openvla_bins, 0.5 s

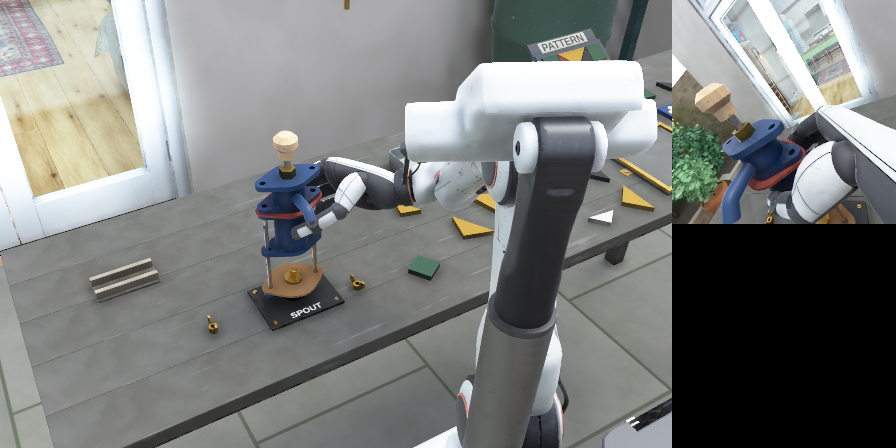R -80 -13 1233, -81 57 -14, -50 -54 68, 50, tips 17 29 176, 30 99 178, 6 101 178, -18 99 173, -39 97 155. Base. Camera 944, 0 -78 -62

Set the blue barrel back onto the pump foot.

127 134 133 131 127 129 66 128 128 128 128 128 128 128 128 128 128 128 128 128 128 128 128 128 128
